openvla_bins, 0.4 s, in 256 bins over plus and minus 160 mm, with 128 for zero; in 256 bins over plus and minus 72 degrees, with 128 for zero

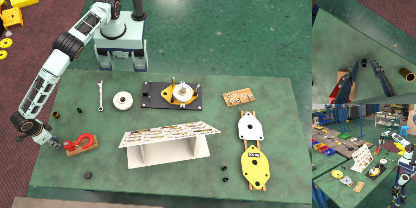R -528 195 1098, 3 45 89, -66 -66 35, 42. Base. Camera 1096, -2 -44 -90

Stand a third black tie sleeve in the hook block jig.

128 128 128 128 128 128 28 128 128 128
